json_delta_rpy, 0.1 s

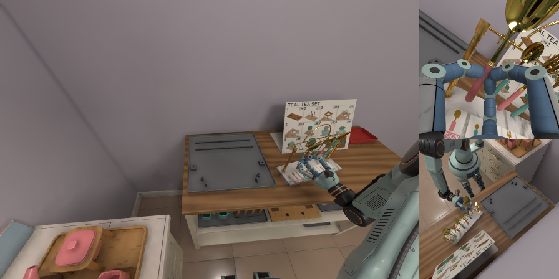R 454 -253 140, 94 34 2, 34 -94 2, 6, tips 0 -16 133, 7 5 133, -7 5 133. Base. Head -3 44. Camera 55 205 673, 72 -4 -69, -6 -100 0

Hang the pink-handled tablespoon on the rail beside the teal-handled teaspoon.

{"arm": {"grip": 0.00}}
